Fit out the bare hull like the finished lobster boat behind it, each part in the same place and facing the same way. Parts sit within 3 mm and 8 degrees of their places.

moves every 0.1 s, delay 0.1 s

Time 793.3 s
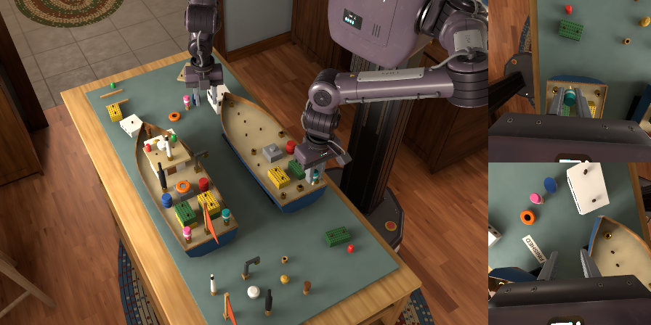C548 R464753541500600500600500509040e479656609 L544747458500600500412500452019e610652438

R472514539500506501500 L508503516
R476512533501506501500 L507504511
R480510527501504500500 L505504507
R487507518500503500500 L503503503
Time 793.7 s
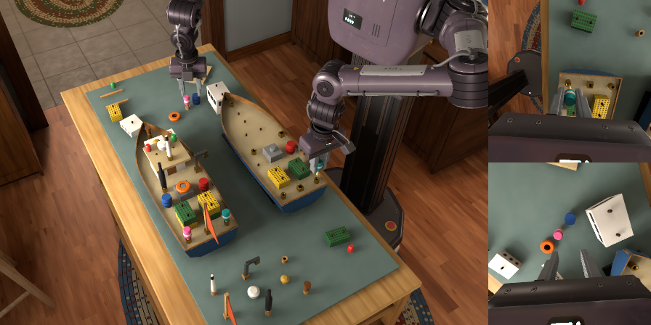C548 R452759557500600500600500501040e482660618 L547747464500600500413500452019e610653438

R493504511
R497502506500501501500
R499501503 L502500501
hold
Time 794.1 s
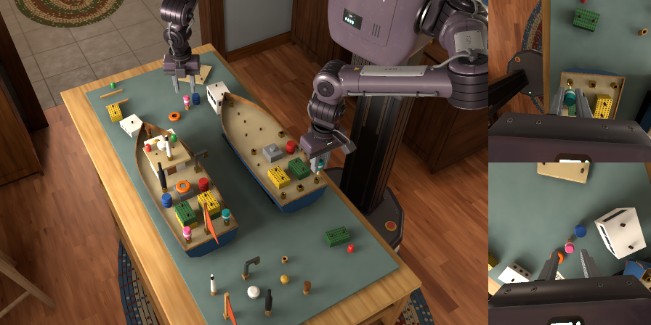C548 R449761561500600500600500498040e482661620 L547748465500600500412500452019e610653438

hold
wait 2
R502500500 L501501499
R503500499 L501501498
hold
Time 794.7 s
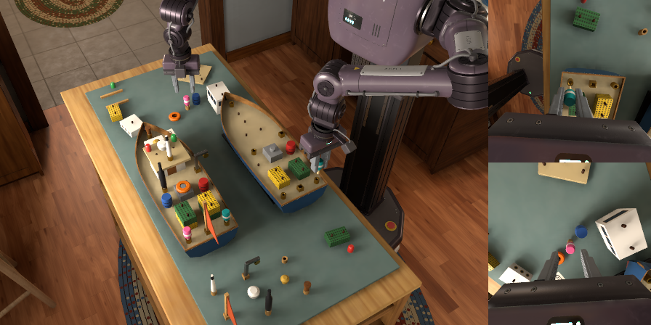C548 R449761561500600500600500498040e482661620 L547748464500600500412500452019e610653438

R502500499 L502501499
hold
hold
R502508500e498505496 L502507501
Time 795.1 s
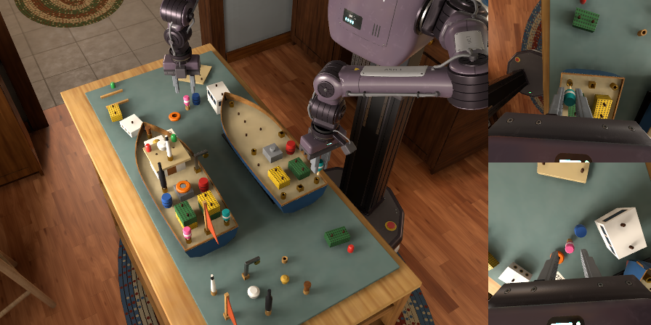C548 R449761561500600500600500498040e482661620 L547748464500600500412500452019e611653438

R502517500e497510495 L502512501
R501524500 L501511500
R501526499 L501508500
R502521500 L501507500
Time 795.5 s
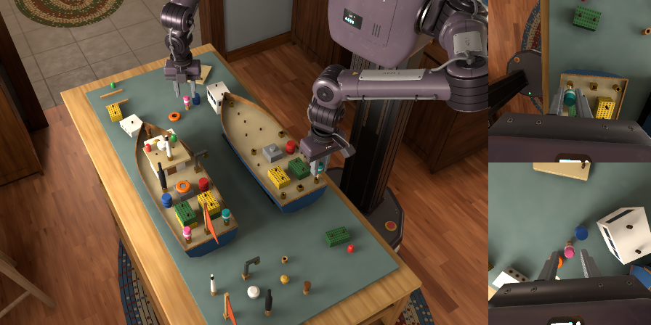C548 R449769561500600500600500498040e481665617 L547751464500600500412500452019e609655438

R502514500 L501507500500500501500
R501507501 L502510500
L502512500
L502508500
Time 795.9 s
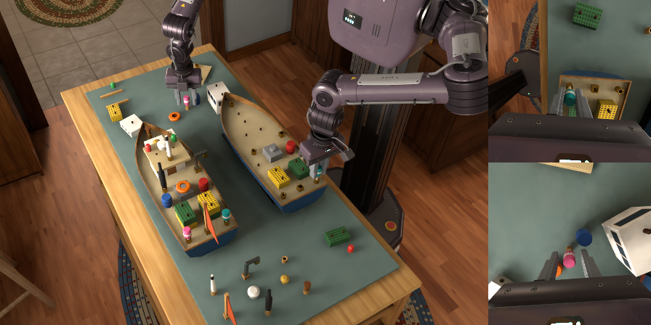C548 R449774561500600500600500498040e481666616 L547755464499600500412499452019e609657437

R502500500
hold
hold
R501500500500500500471 L502502500500500500510
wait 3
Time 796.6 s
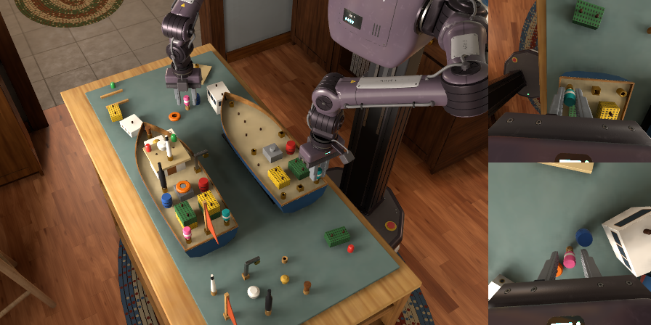C548 R449774561500600500600500498040e481666616 L547756464499600500412499452019e609657437

hold
R502500500
hold
hold
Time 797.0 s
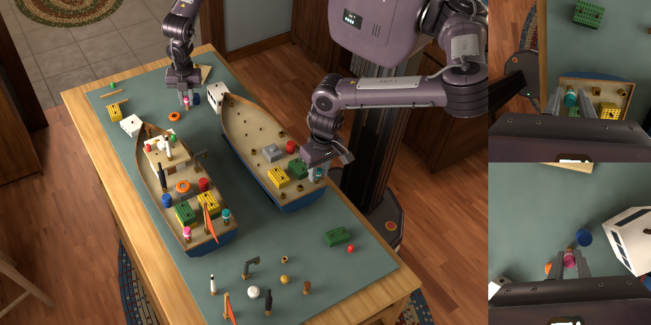C548 R449774561500600500600500498019e481666616 L547756464500600500412500452029e609657437

R502499500500500500491 L501499500
R501493500 L501494500
R502486500 L502487500
R502478498 L502478500
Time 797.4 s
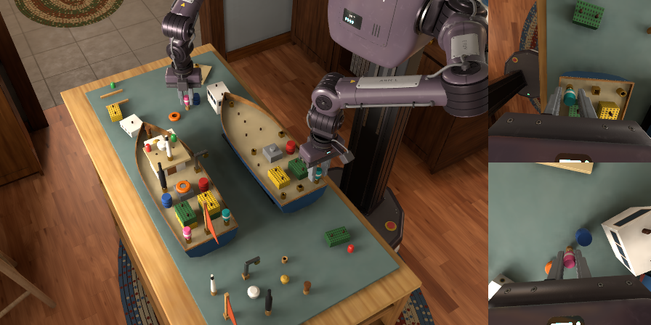C548 R449772561500600500600500498019e481665617 L547754464500600500412500452029e610656437

R503474495 L500472499e503478503
R507476487 L498475496500501500500e499473506
R511481477500499500500 L495483492500503500500e497480506
R515484464 L488492484500507500500e493492504
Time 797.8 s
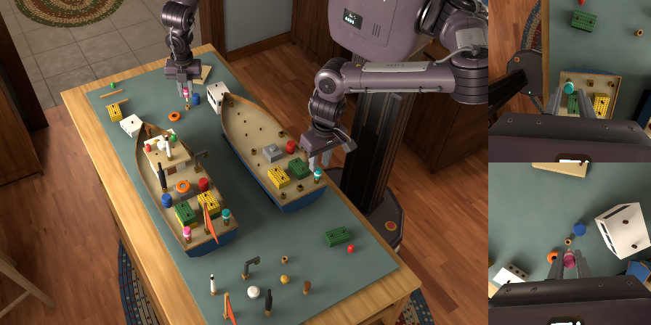C548 R451761557500600500600500499019e481663617 L546743463499600500412499453029e610647439

R519486455501498500500 L482500476500510500500e488498504
R520487451 L476507469500512500500
R521487451500498500500e493491459 L472511464500514500500
R521486452e495491459 L471512464500515500500
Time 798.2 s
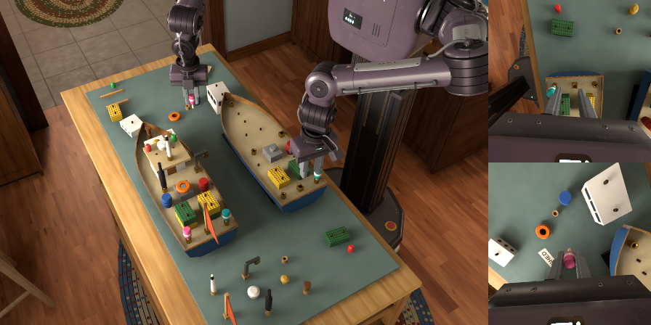C548 R458755537500600501600500501019e477659601 L536744452500600500405500467029e603648441

R520486453499498500500e498492457 L471513465500515500500e471512510
R521487453e501492455 L471513465500515501500e468516512
R521487453500498500500e505487452 L473514465499514501500e466514516
R520486452500498500500e508486451 L476511469499512501500
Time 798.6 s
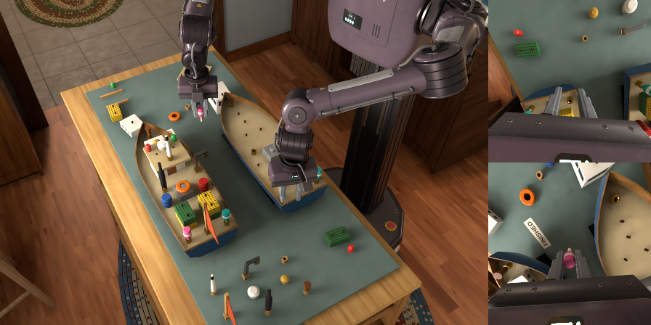C548 R467749516500600500600500504019e477655583 L523750436500600501401500490029e590653447

R520486452500498500500e511490451 L481509475499510500500
R521486453500498500500e514494452 L486507483499508500500e476518514
R521487453499498500500e519490452 L492504490500505501500e483517511
R520490454499498500500e523492452 L497503495500502501500e489511506
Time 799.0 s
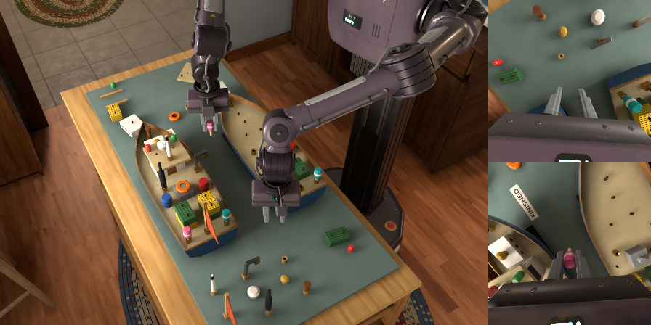C548 R475743494500600500600500507019e483650562 L514753426500600500400500504029e581659452

R520492453e526498451 Le493507505
R520498453500498501500
R520502453
R518504459499499500500
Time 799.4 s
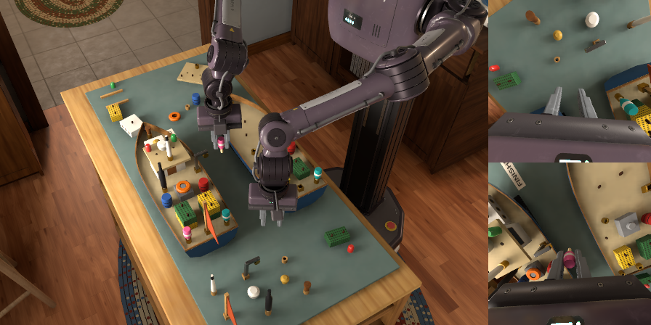C548 R484740473500600501600500510019e496651542 L514753425500600500400500505029e581660452

R514503467499499500500
R509503478
R507501487 L501500502
R504501495500499500500
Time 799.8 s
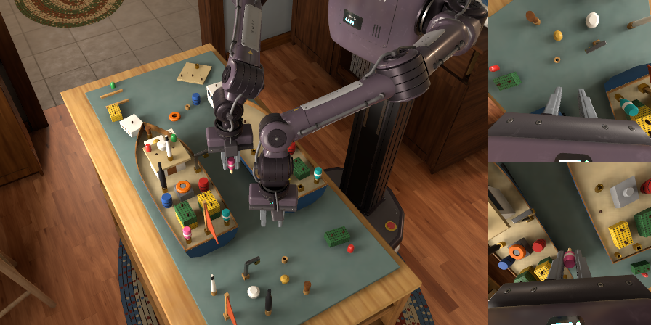C548 R489741459500600500599500510019e507656531 L514753424499600500400499505029e581660452

R502501499
hold
hold
hold
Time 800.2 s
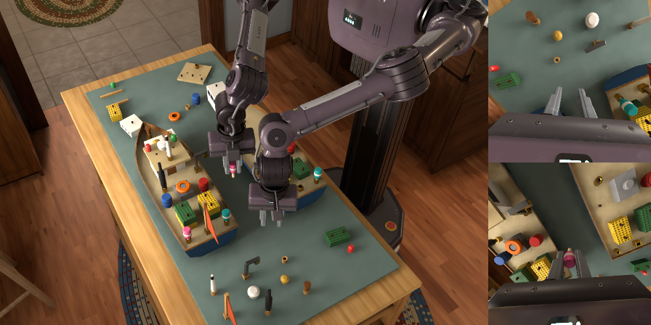C548 R490742458500600500599500511019e508656529 L514753424499600500400499505029e581660452

hold
hold
R501501505 L502500502
R500501506 L502500503
hold
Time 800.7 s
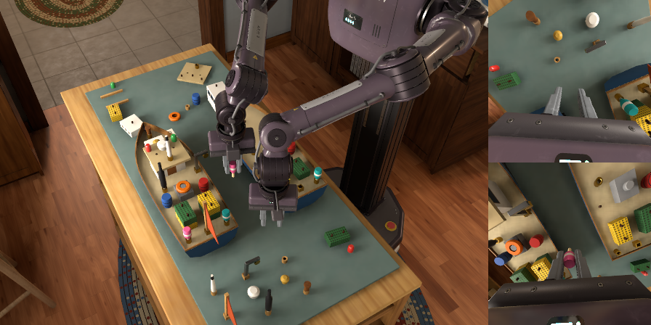C548 R489742458500600500599500511019e507656530 L514753425499600500400499505029e581659452

hold
hold
B500498502
B497493512
B493486528
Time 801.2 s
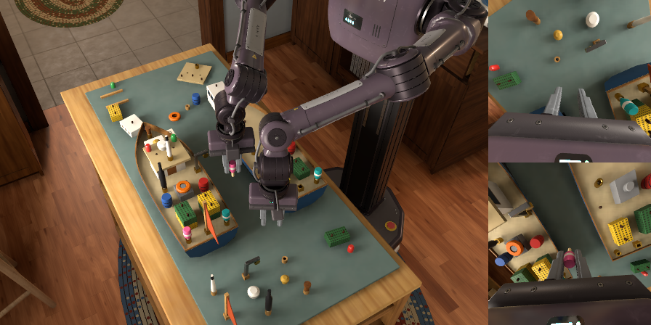C548 R490742458500600500599500512019e507656530 L514753424499600500400499504029e582659453

B489478544
B486471556
B484467564
B484465567
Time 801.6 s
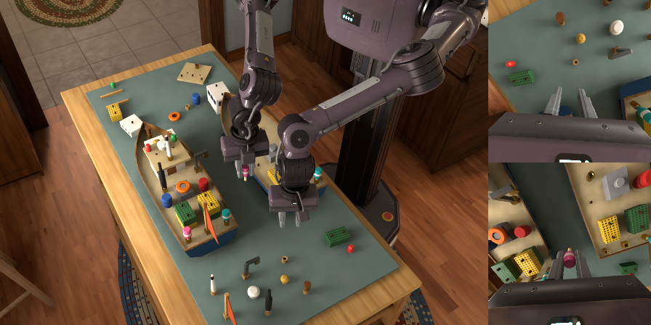C548 R502742454500600500597500526019e509656527 L531753424499600500401499490029e595659463

B484466566
B486470560
B488475550
B492482536
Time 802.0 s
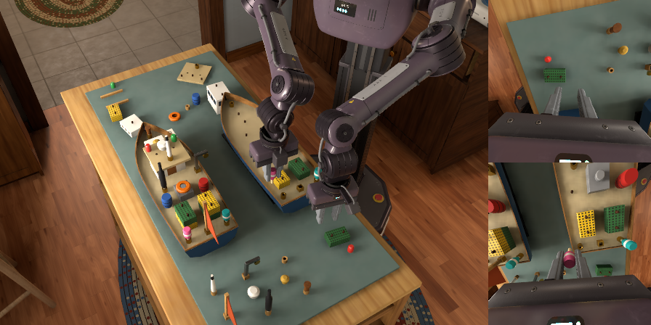C548 R519742452500600500590500544019e512656525 L553753428500600500404499471029e608660478

B495490521
hold
hold
hold
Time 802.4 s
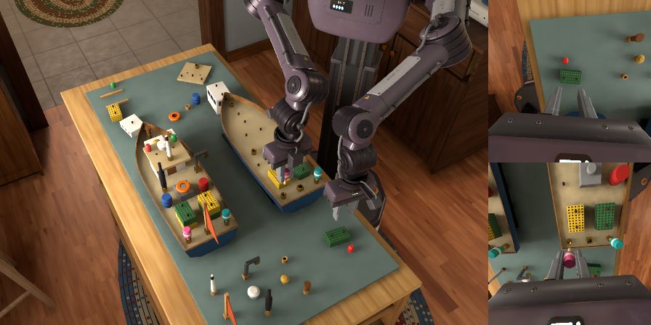C548 R523742451500600500587500549019e513656524 L559753429499600500406499466029e610660481

hold
hold
hold
hold
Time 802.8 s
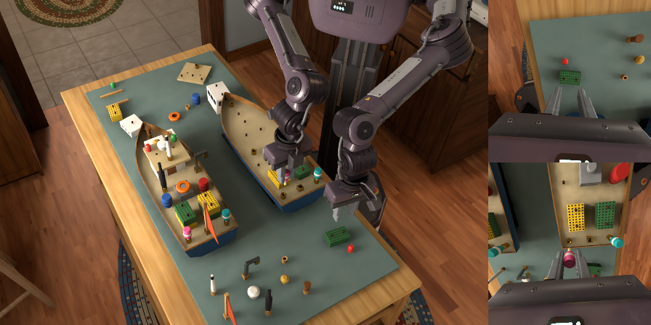C548 R524742451500600500587500549019e512656524 L559753429499600500406499466029e610659480

hold
R500506502 L500506502500500500540
R500512503 L500512502500500500540
R499514503499500500500 L500520502500500500540
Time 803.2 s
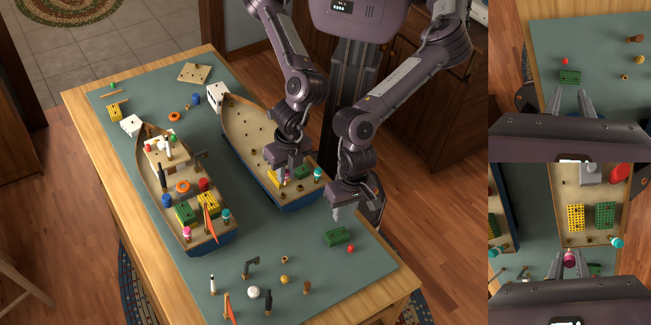C548 R523743451500600500587500549019e513657524 L559755429499600500406499466029e610661481

R499513503 L499524502500500500540
R499508503 L499521503500500500534
R499504503 L500514502
L501507501
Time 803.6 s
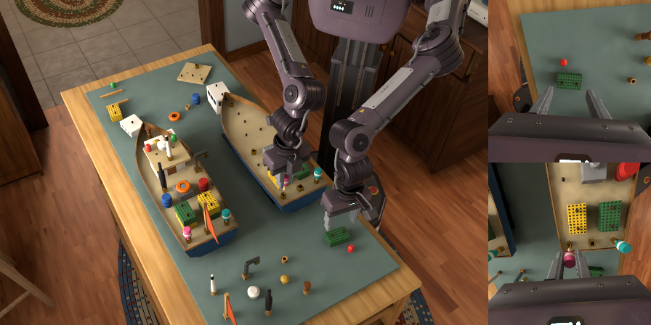C548 R523747451500600500587500549019e511659524 L558764429499600500406500466069e607667481

Le493510503
L501501502
hold
hold
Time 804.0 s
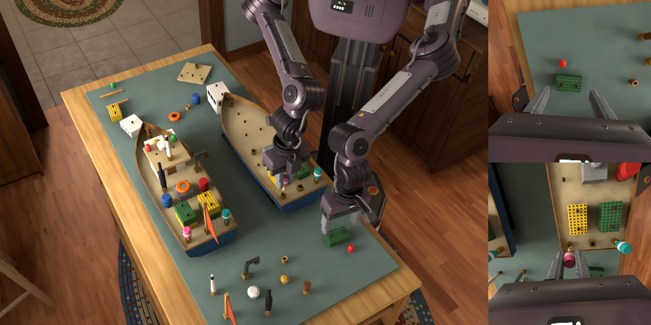C548 R523748451500600500587500549019e511659524 L558765429499600500406499466073e607669482

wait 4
R501500502
L502500503
R501501502
hold
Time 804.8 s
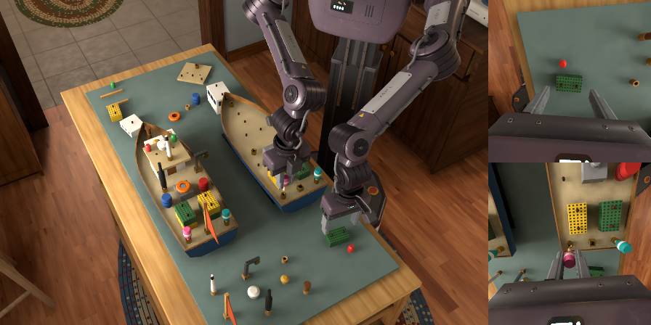C548 R523748451500600500587500549019e512659524 L558765429499600500406499466073e607669481

hold
hold
R499506504
R499511504
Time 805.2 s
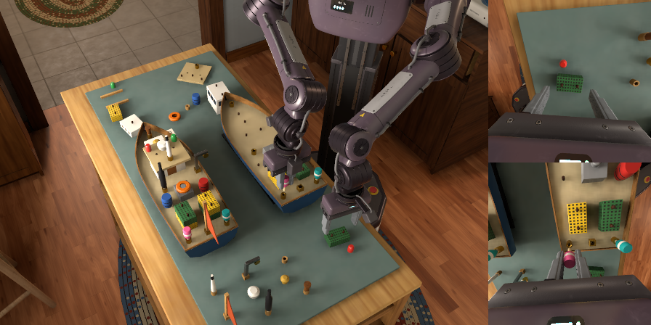C548 R523749451500600500587500549019e512660524 L558765429499600500406499466073e607669481

R499511504
R499508503
R500506503
R500506503
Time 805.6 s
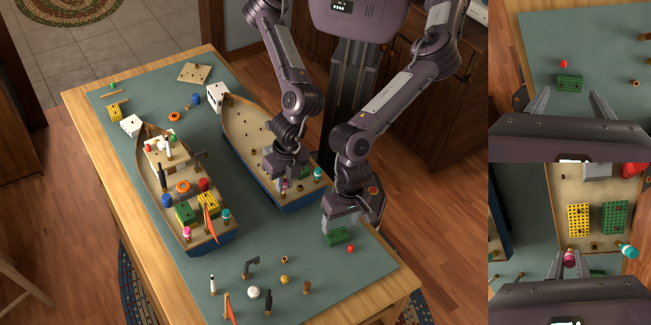C548 R523752451500600500587500549019e512662524 L558765429499600500406500466073e607669481

R500509502
R500512503
R500509503
hold
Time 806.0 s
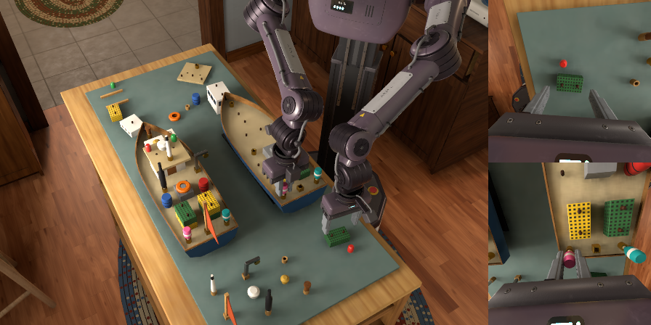C548 R523756451500600500587500549019e512664523 L558765429499600500406499466073e607669481

hold
R500502503500501500510
hold
R500502503500500500500
hold
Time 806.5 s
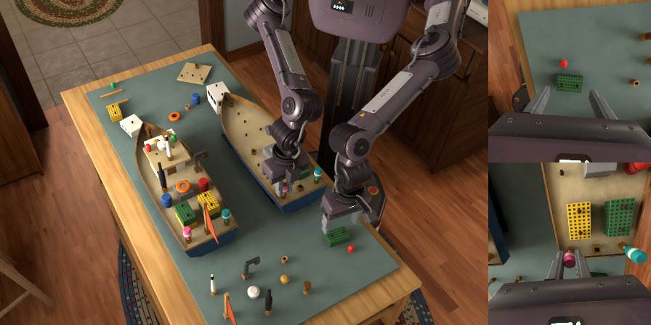C548 R523756451500600500588500548019e513664523 L558765429499600500406499466073e607669481

hold
hold
R500496503
R500489503
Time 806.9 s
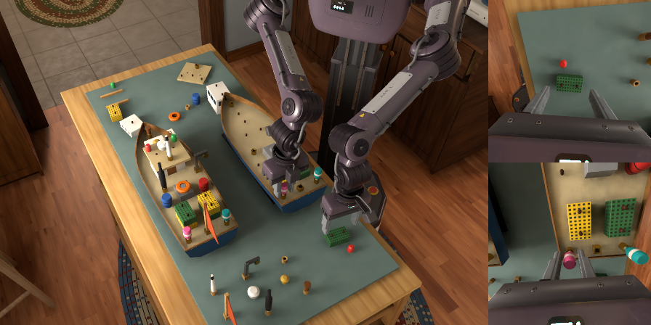C548 R523756451500600500588500548029e512664523 L558765429499600500406500466073e607669481

R500481503500500500540
R500473504500500500540
R497471506500500500527
R494477510500499500500
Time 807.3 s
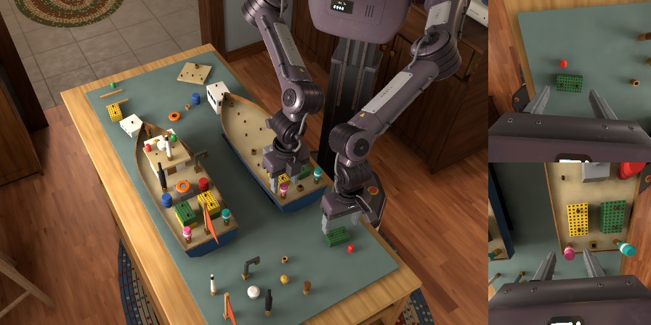C548 R523747452500600499588500548065e510658525 L558765429499600500406499466073e607669481

R485486518
R475493528500498500500e463486517
R467497536500498500500e455488524
R464498540500498500500e456490528
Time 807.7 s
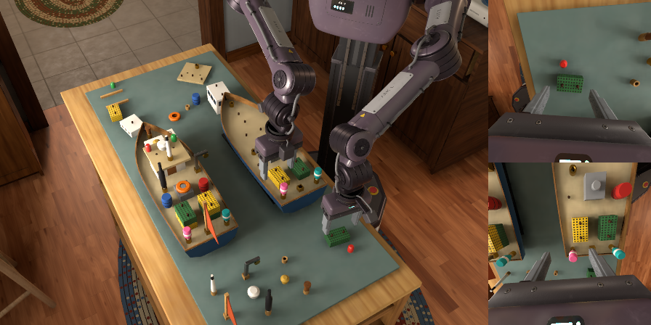C548 R515741460500600499586501550070e493651533 L559765429499600500406499466073e607669481

R463499539500497500500e461492529
R463499538501497500500
R462499537501497500500
R461500537500497500500
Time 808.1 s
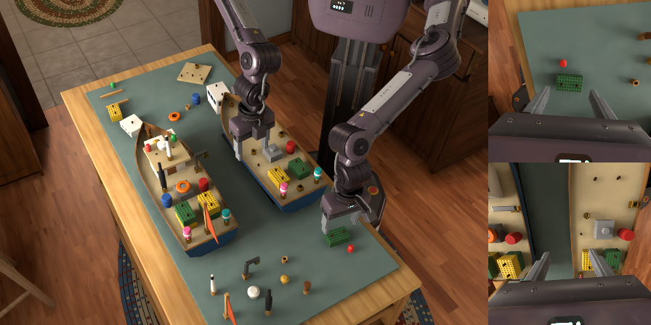C548 R498740477500600499584501554070e476648548 L558765429499600500406500466073e607669481

R461500536500497500500
R461501535501497500500e480496532
R460503534501498500500
R460504533500498500500
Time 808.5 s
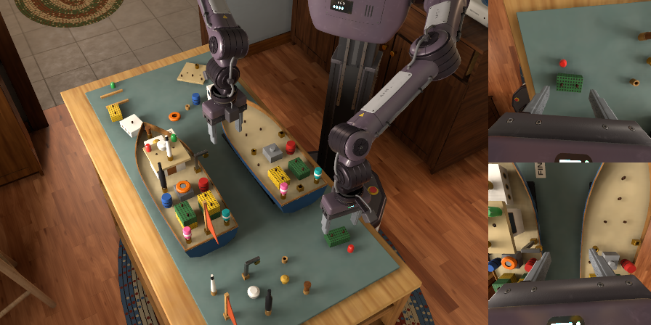C548 R480740492500600500582500557070e465648564 L558765429499600500406500466073e607669481

R459505533500497500500
R459506533500497500500
R458506531500497501500e492501525
R457506530
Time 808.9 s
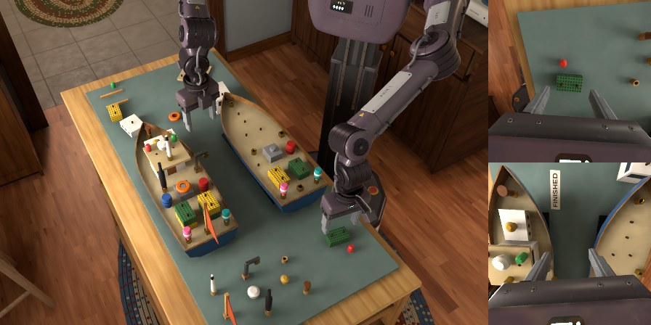C548 R462742506501600499579500561070e459650579 L558765429499600500406500466073e607669481

R458506529500498500500
R458507529501497500500
R457507528500497501500
R457507527500497501500
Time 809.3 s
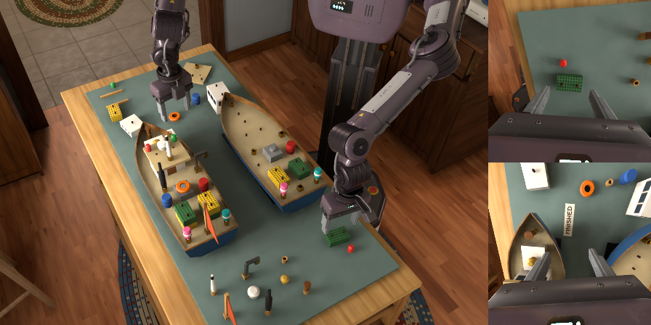C548 R442745519501600500577500564070e456653589 L558765429500600500406500466073e607669481

R458511526
R460517524500498500500e498513501
R462523522500497501500e498517496
R463528520500498501500e498521493
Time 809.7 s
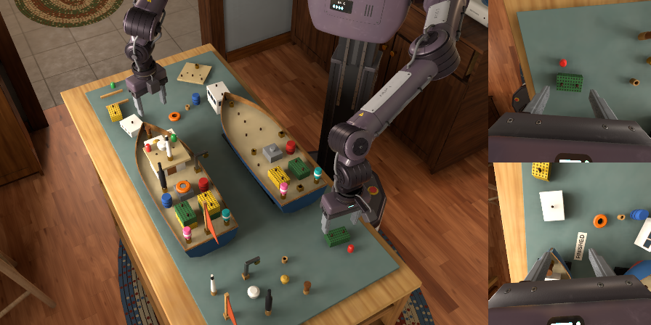C548 R423751530501600500574500567070e455658592 L558765429500600500406500466073e607669481

R466528518500498501500
R472524516
R480517511500499501500
R488512507
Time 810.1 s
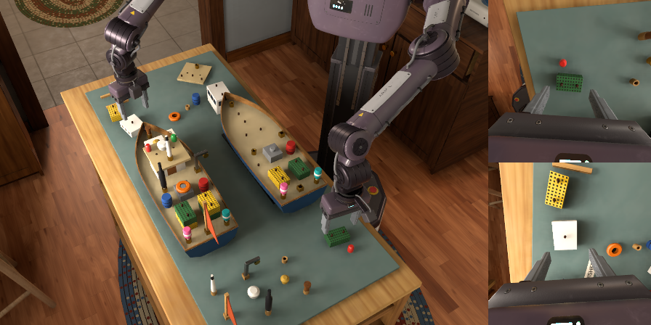C548 R409763537500600500573500569070e455664588 L558765429500600500406500466073e607669481

R493507504
R497503502
R500501502
R501501502500499500500
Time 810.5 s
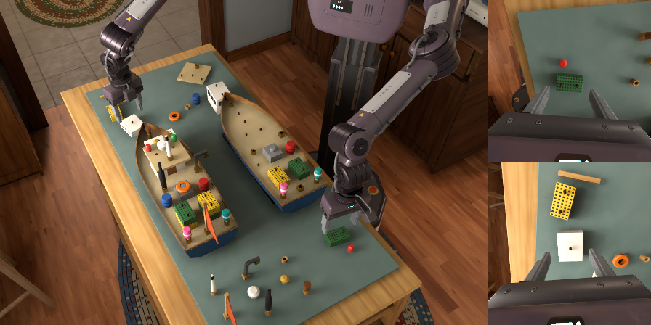C548 R406765538500600500572500569070e455666587 L558765429500600500406500466073e607669481

R502500501
R502500500500500500500
hold
R502500501
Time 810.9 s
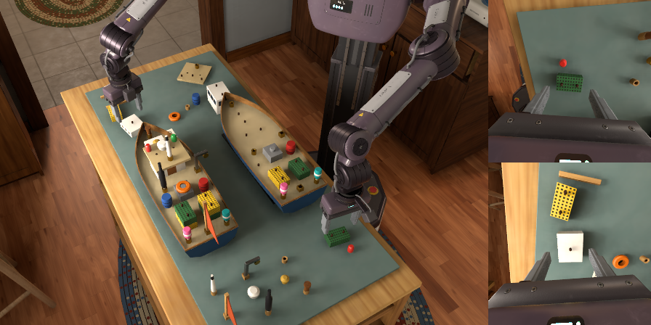C548 R405766538500600500572500570070e455666586 L558765429500600500406500466073e607669481

hold
R502499501
R503499500
R504499500
hold
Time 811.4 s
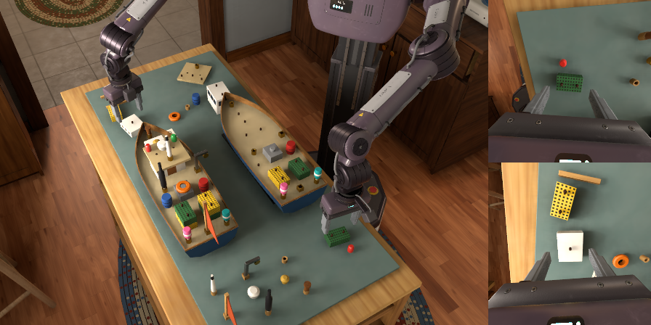C548 R406765538500600500572500570070e455666587 L558765429500600500406500466073e607669481

hold
R502507501500503500500
R502515500500505500500
R502523500500504500500
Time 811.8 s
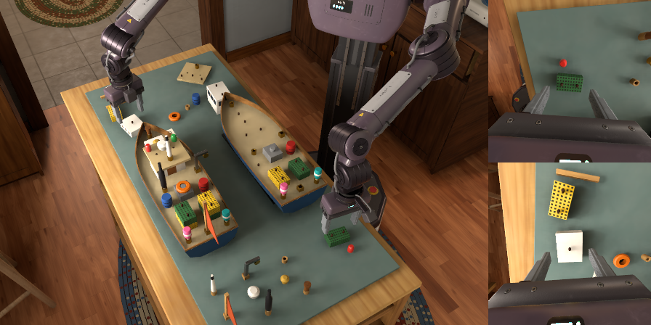C548 R406768538500600500574500567070e455667586 L558765429500600500406500466073e607669481

R502528500
R502524501
R501516501
R502507501
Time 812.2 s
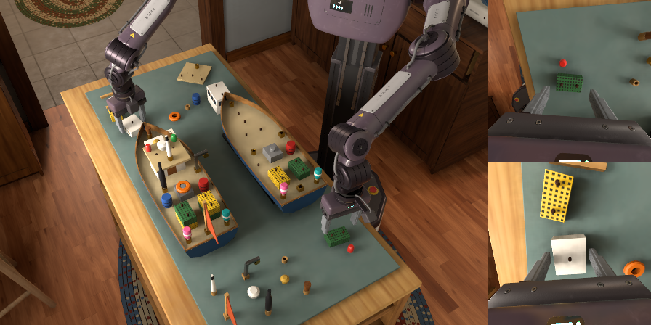C548 R406778538500600500575499566070e456673582 L558765429500600500406500466073e607669481

hold
hold
R501500501500501500477
hold
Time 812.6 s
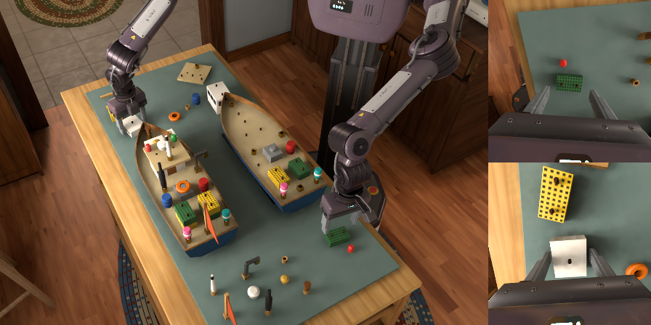C548 R406779538500600500576500565070e456673582 L558765429500600500406500466073e607669481

hold
hold
hold
hold
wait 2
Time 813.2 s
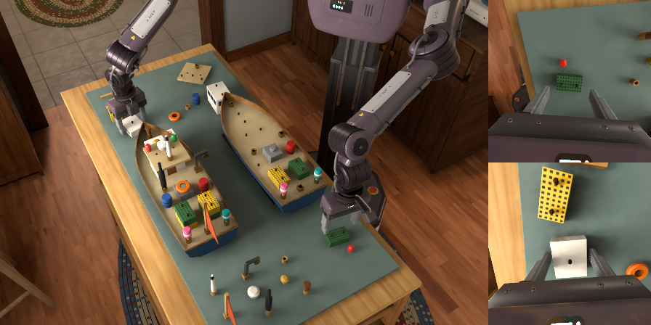C548 R406779538500600500576500565057e456673582 L558765429500600500406500466073e607669481

hold
hold
R502498501
R502493501
R503487500
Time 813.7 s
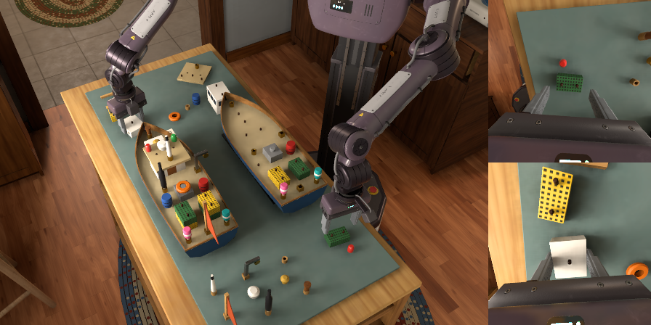C548 R406778538500600500576500565055e456672582 L558765429500600500406500466073e607669481

R507482500
R513480500
R526480499500502500500
R540481497500503500500
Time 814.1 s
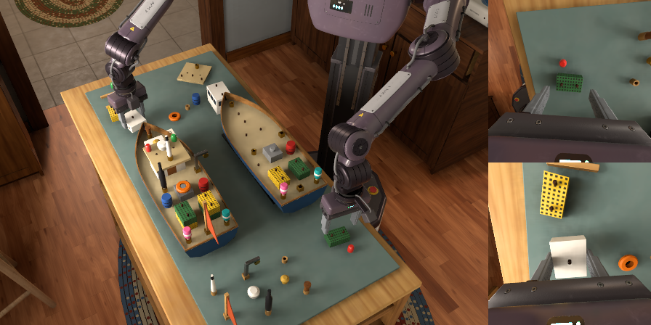C548 R410771537500600500576500565055e455667590 L558765429500600500406500466073e607669481

R549481496500503500500
R552482496500503500500
R553483495500503500500
R554483495500503499500
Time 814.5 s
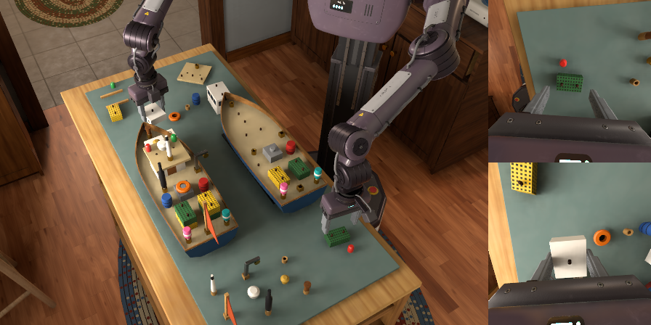C548 R431763536499600500579501561055e455665601 L558765429500600500406500466073e607669481

R554483496500504499500
R554483496500504499500
R554483495500503500500
R554483495500503500500
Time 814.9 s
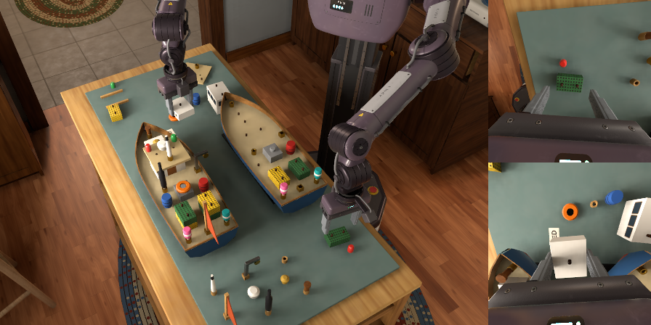C548 R454755533500600500583500556055e455664604 L558765429500600500406500466073e607669481

R554486496500503499500e500492487
R554490496500503499500
R554495495500504499500
R553501495501504499500e500493469
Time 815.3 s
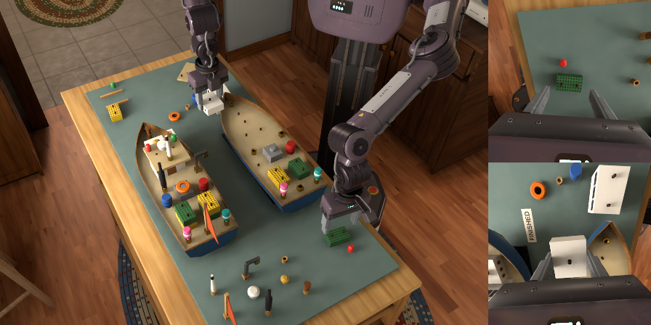C548 R477749531499600499585501552055e455662597 L558765429500600500406500466073e607669481

R543506496e501491470
R530509498500502500500e502495476
R519510499e502499483
R512509500
